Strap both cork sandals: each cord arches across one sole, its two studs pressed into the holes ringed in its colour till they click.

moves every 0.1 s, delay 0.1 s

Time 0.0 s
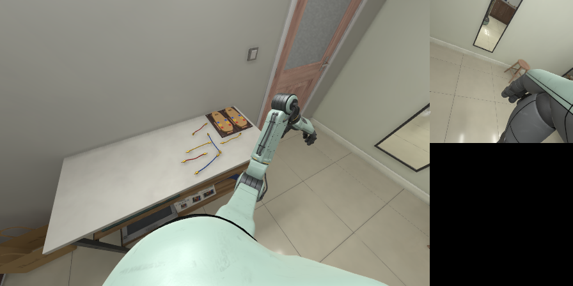C549 R595632374504600508600496499115t519487648i527625649m505626650r484626645e532635311 E483549

hold
R500498500
R500494500e500494500
R500488500e500487499
R500482500e500482499
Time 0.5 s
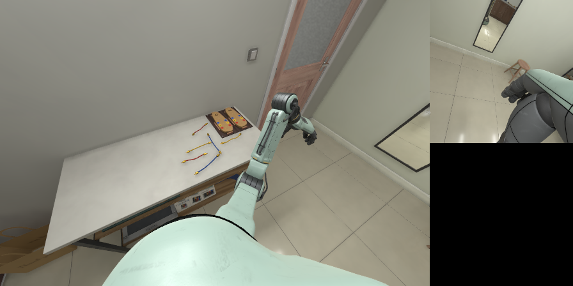C549 R595631374504600508600496499115t519487648i527625649m505626650r484626645e532636311 E483549

R500478499e500479501
R500473499e501477502
R500476500e501478501
R500480500e500480500
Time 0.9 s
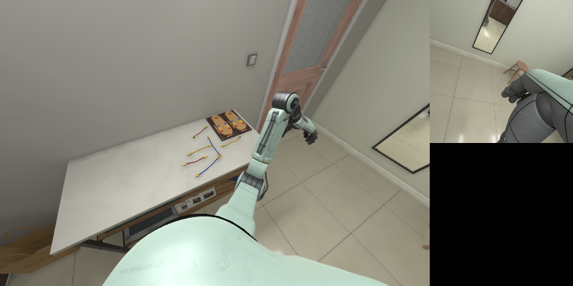C549 R596630374504600508600496500115t519487648i527625649m505626650r484626645e533636312 E483549

R499481500e500481500
R499479500e500480501
R500481500e500481500
R500481500e500481500
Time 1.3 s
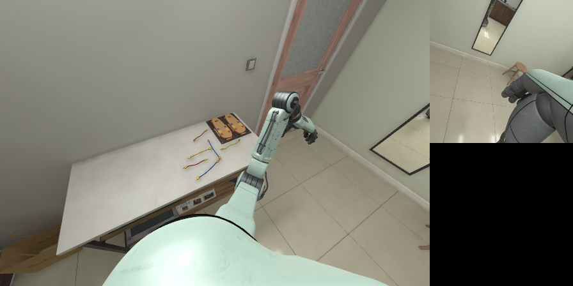C549 R595630374504600508600496499115t519487648i527625649m505626650r484626645e533635312 E483549

R500482500e500481499
R500480500e500480500
R500480500e500480500
R500480500e500480500
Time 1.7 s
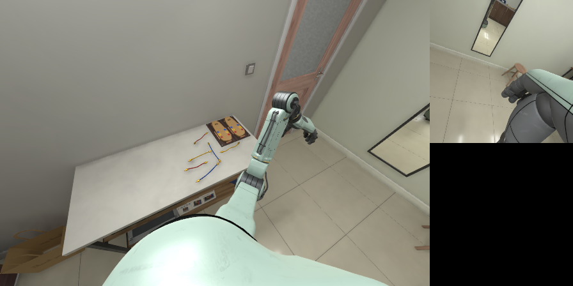C549 R595630374504600508600496499115t519487648i527625649m505626650r484626645e533635312 E483549

R500480500e500480500
R500481500e500481499
R500481500e500481499
R500484500e499482498
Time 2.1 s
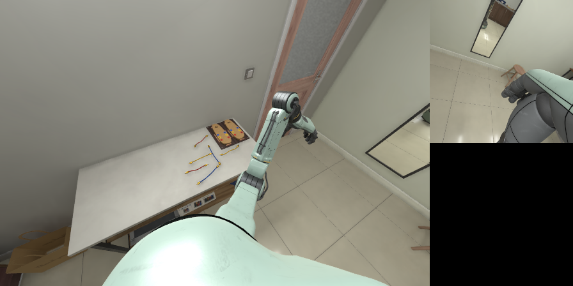C549 R595630374504600508600496499115t519487648i527625649m505626650r484626645e533635312 E483549

R499489499e498486497
R499495499
hold
hold
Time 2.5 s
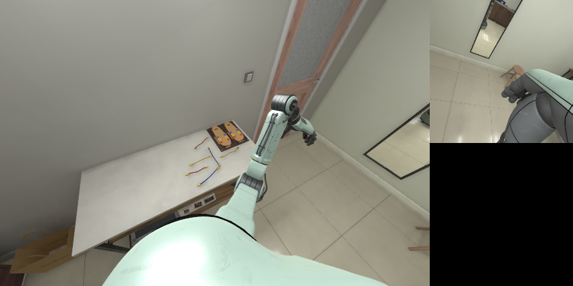C549 R595632374504600508600496499115t519487648i527625649m505626650r484626645e532636311 E483549

hold
hold
R500499500
B500500496
B500500487
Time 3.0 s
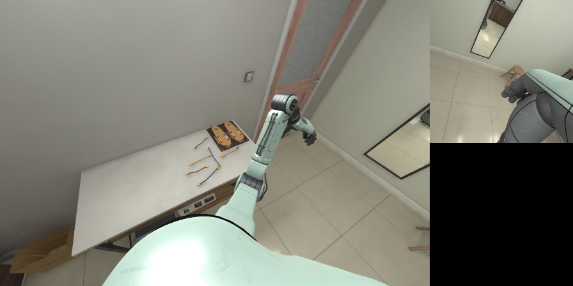C549 R595632374504600508600496499115t519487648i527625649m505626650r484626645e532635311 E483549

B500500476
R502500499 B500500467
B500500458
B500500451
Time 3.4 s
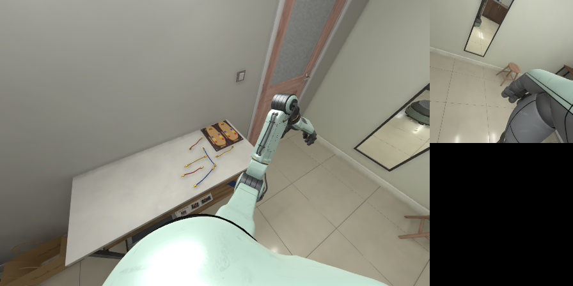C549 R596632374504600507600496499115t519487648i527625649m505626650r484626645e533635311 E483549

B500500445
R500499499 B500500441
B500500439
B500500438
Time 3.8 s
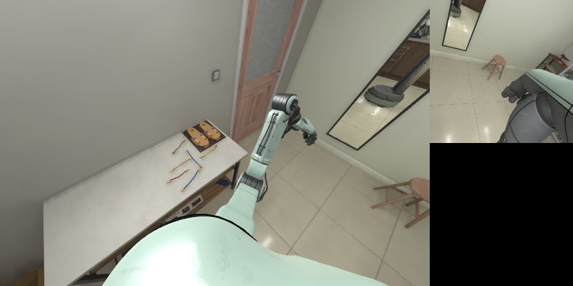C549 R596632374504600507600496499115t519487648i527625649m505626650r484626645e533635311 E483549

B500500440
R500500500 B500500443
B500500448
B500500453
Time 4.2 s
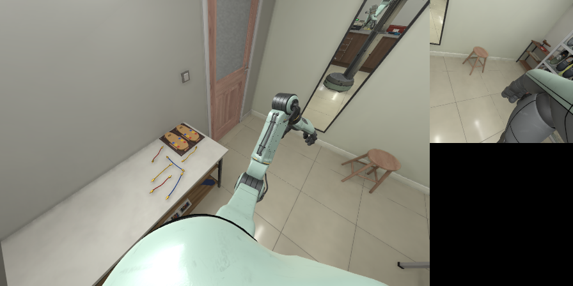C549 R596632374504600508600496499115t519487648i527625649m505626650r484626645e532635311 E483549

B500500461
B500500471
B500500481
R498500501 B500500490
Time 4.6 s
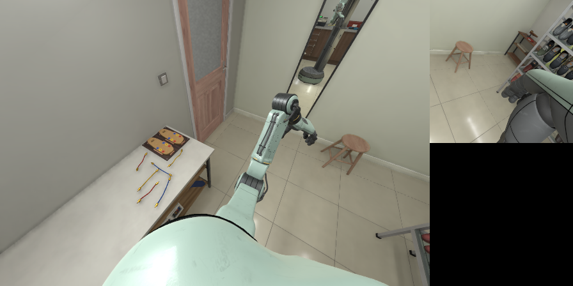C549 R596632374504600508600496499115t519487648i527625649m505626650r484626645e532635311 E483549

R497500501 B503500498
B510500501
B520500501
B529500500
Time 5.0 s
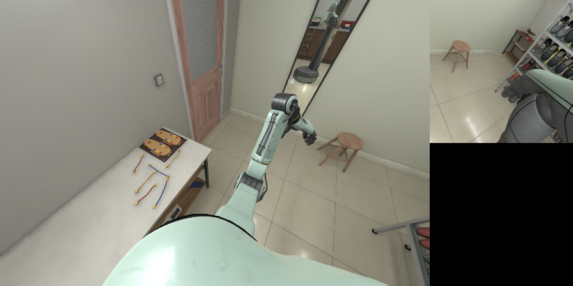C549 R595632375504600508600496499115t519487648i527625649m505626650r484626645e532635312 E483549

B537500500
B545500500
B551500500
B555500500
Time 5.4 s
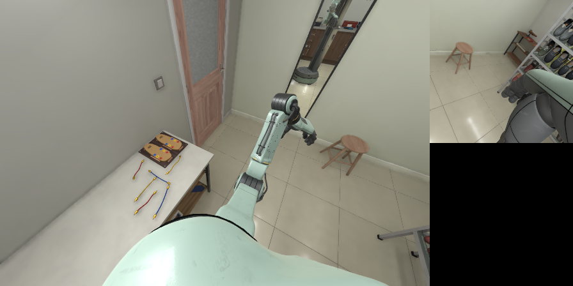C549 R595632374504600508600496499115t519487648i527625649m505626650r484626645e532635311 E483549

B557500500
B559500500
B559500500
B558500500
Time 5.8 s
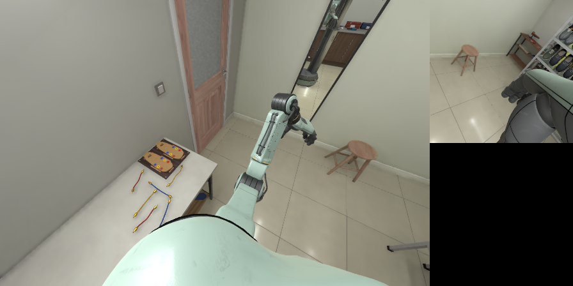C549 R595632374504600508600496499115t519487648i527625649m505626650r484626645e532635311 E483549

B555500500
R500499499 B550500500
B544500500
B537500500
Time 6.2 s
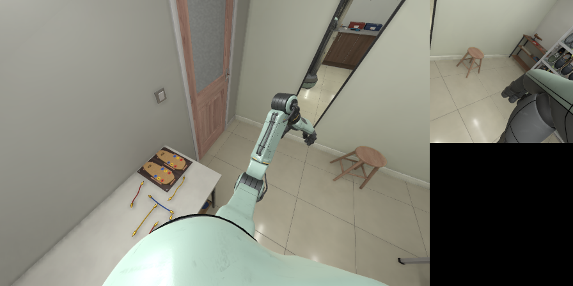C549 R595632374504600507600496499115t519487648i527625649m505626650r484626645e533635311 E483549

B529500499
B521500499
B512500500
hold
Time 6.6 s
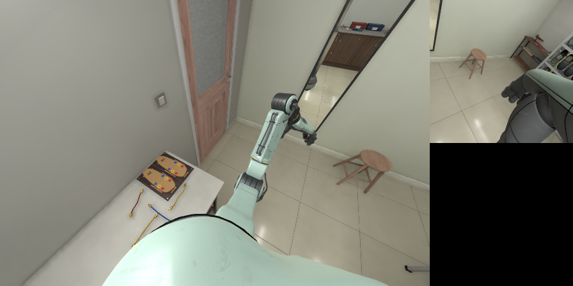C549 R595632374504600507600496499115t519487648i527625649m505626650r484626645e533635310 E483549

hold
hold
hold
hold
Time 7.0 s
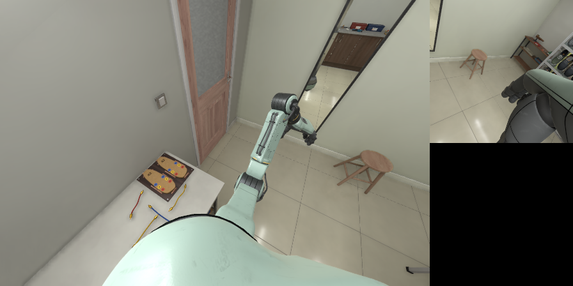C549 R595632374504600508600496499115t519487648i527625649m505626650r484626645e532635312 E483549

E501500
E514503
E541508
E575514
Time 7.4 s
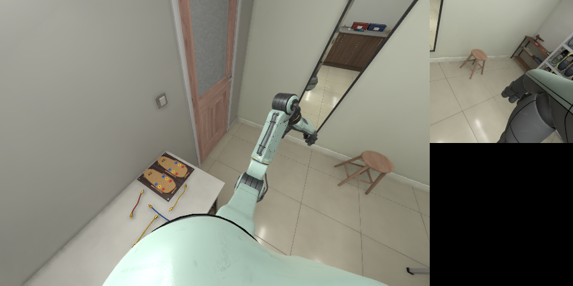C549 R597632373504600507600496498115t519487648i527625649m505626650r484626645e533635310 E484549

E606520
E628524
E638526
E635526
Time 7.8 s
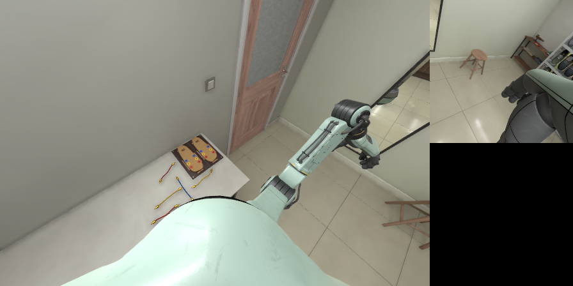C553 R644630324507600505591496459115t519487648i527625649m505626650r484626645e561634292 E507553

E618523
E589517
E553510
hold
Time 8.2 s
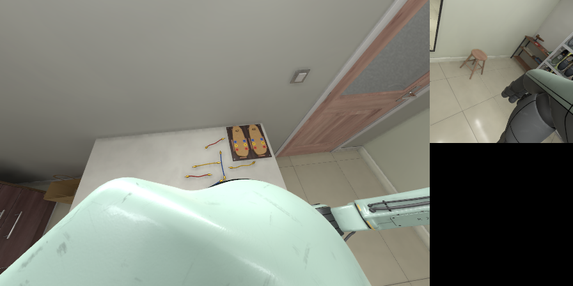C559 R670629239509600501557496418115t519487648i527625649m505626650r484626645e583632254 E538559

hold
hold
hold
hold
hold
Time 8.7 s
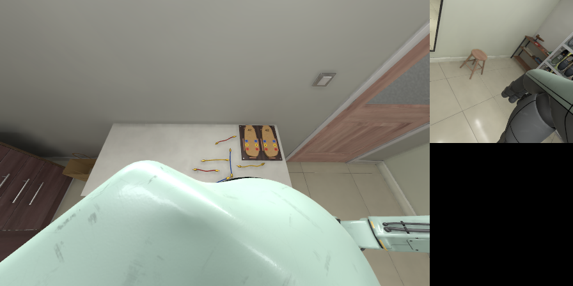C560 R670629224509600500550496414115t519487648i527625649m505626650r484626645e584632246 E543560

hold
Ri499500500m500492500r500498500
Ri496500500m500469494r500477500
Ri494500499m501441472r501439484
Ri494500499m502440447r502428448
Rm502464454r502454439
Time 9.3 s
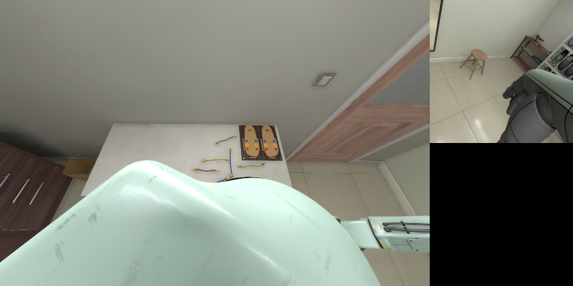C560 R670629224509600500550496414093t519487648i522624649m506575631r484578637e584632246 E543560

Rr502486456
Rm501497492r501498487
Rm501499494r501500495
hold
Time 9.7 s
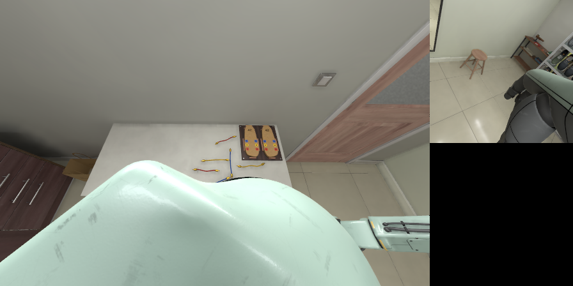C560 R670629224509600500550496414082t519487647i520625648m508552594r487547583e584632246 E543560

Rr500501497
hold
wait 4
B500500495
B500500484
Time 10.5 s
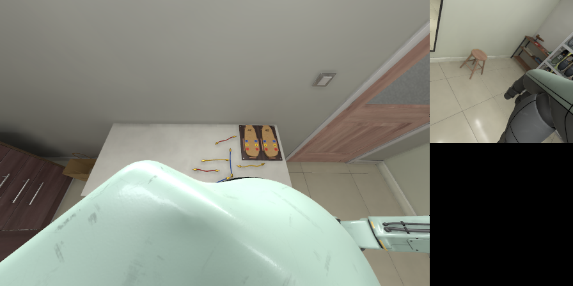C560 R670629224509600500550496414082t519487647i520625648m508552590r487548580e584632246 E543560

B500500470
R500500498 B500500458
R500500497 B500500450
B500500445
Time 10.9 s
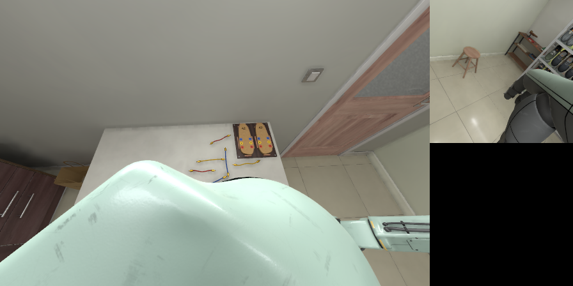C560 R670628224509600500550496414082t519487647i520625648m508552590r487548580e584632246 E543560

B500500444
B500500446
B500500451
B500500459
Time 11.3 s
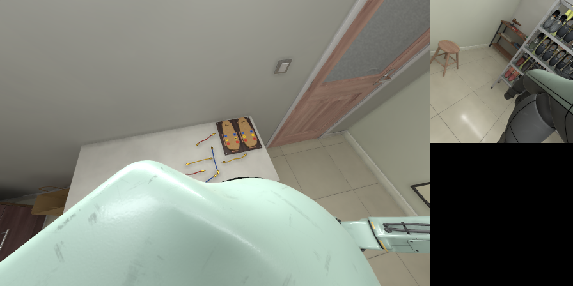C560 R670629223509600500550496414082t519487647i520625648m508552590r487548580e584632246 E543560

B500500471
B500500484
R500500503
hold
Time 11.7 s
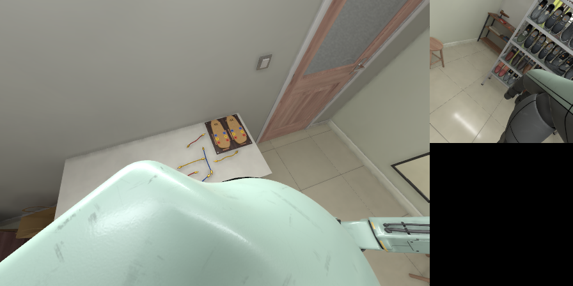C560 R670629224509600501550496414082t519487647i520625648m508552590r487548580e584632246 E543560

hold
hold
hold
hold
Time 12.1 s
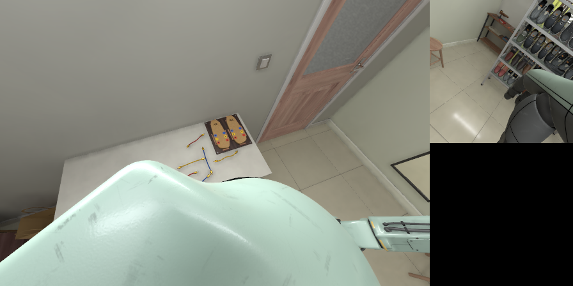C560 R670629224509600500550496414082t519487647i520625648m508552590r487548580e584632246 E543560

hold
R500502501
R500508500e500508500
R500516500e500517500
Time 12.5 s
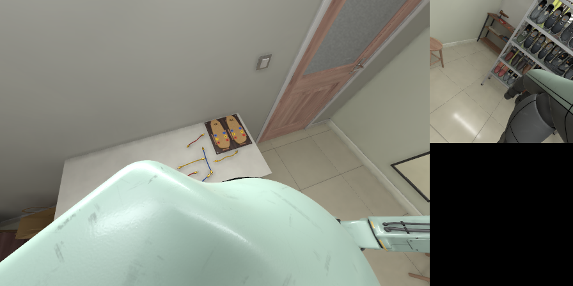C560 R670629224509600500550496414082t519487647i520625648m508552590r487548580e584632246 E543560

R500522500e500522500
R500523500e499522500
R500521500e499521500
R499514500e502517500
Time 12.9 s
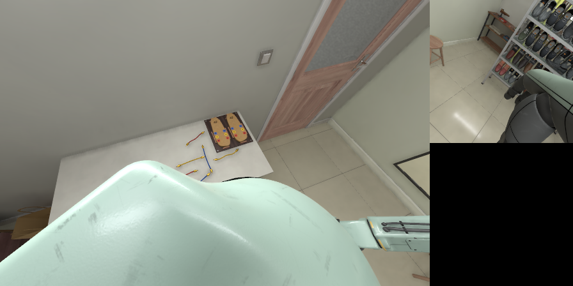C560 R670630224509600500550496414082t519487647i520625648m508552590r487548580e583633246 E543560

R499506500
R500500500
hold
hold
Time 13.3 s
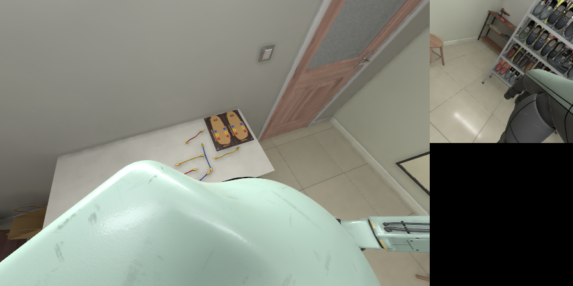C560 R670628224509600500550496414082t519487647i520625648m508552590r487548580e584632246 E543560

hold
hold
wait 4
R500504511499497500500t500501501i500492502
R499509524498494501500t500505501i500489502
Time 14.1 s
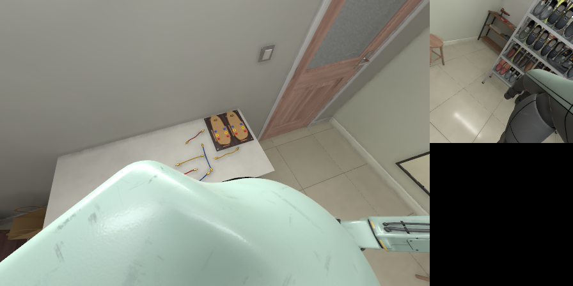C560 R670629224509600500551496414082t519487647i520625648m508552590r487548580e584632246 E543560

R498514539497490501500t500508501i500487501
R496518550496487501500t500510501i500489500
R492522557495484501500t500510501i500490500
R489523561495483501500i500490500
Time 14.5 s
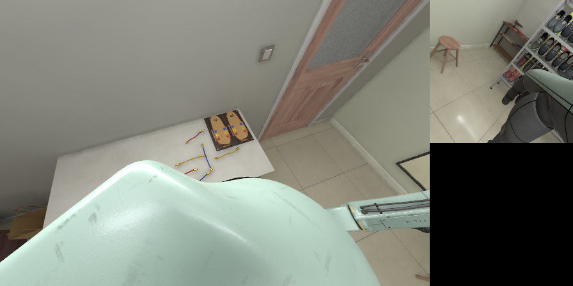C560 R669636243507600496565492424065t520496649i520608650m508552590r487548580e579637254 E543560

R486523562495483501500t500504498i500489500
R483523561495483501500t500503498i500489500
R480523559494482501500t500506499i500489500
R477522558494482501500t500509500i500490500
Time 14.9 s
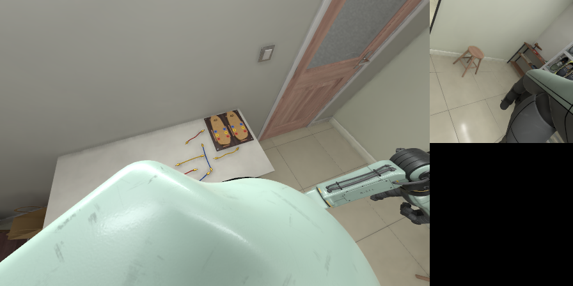C560 R662646270508599489582487445050t520504649i520594650m508552590r487548580e568644265 E543560

R473521557495482501500t500510500i500490500
R470521556495482500500t500511500i501489500
R467521553495481500500t500511500i500495500
R465521551494481500500t500511500i500495500
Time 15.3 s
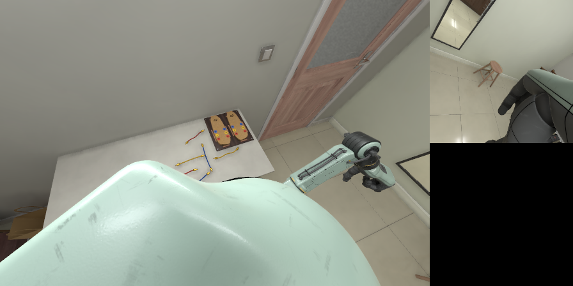C560 R650655295511598482594484471031t520516649i521581650m508552590r487548580e554651272 E543560

R462520549494481500500t500511500
R460520547494481499500t500511500
R457519545495481499500t500500499i500498500
R455519542495481499500t500506499i501491498m500500498r500500499
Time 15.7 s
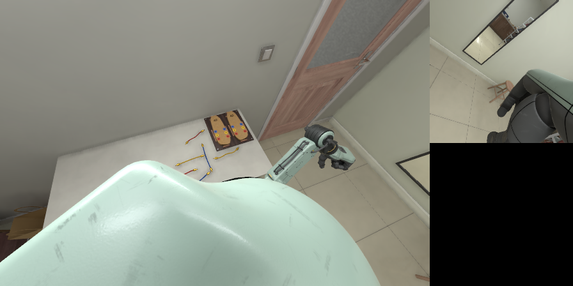C560 R633664316519595476598481502016t520530649i520578650m508552590r487548580e540656274 E543560

R453518538494480498500t500501500i500499500m500501500r499500500
R451517536494480498500t500503500i500502500r500500501
R448517533494480498500t499503501r500500501
R447517530494479498500t500506499i501495499m500500499r500500499
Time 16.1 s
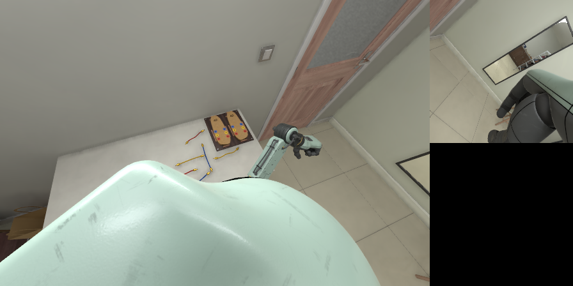C560 R612672333530592474592479533014t520531648i521576650m508553590r486548580e526661271 E543560

R446516526494479497500t501514497i502485496m500499496r500500496
R445515523495479497500t500501500i499501500m500499500r500500499
R445514520495479497500i499508502r500500501
R444514516495479496500
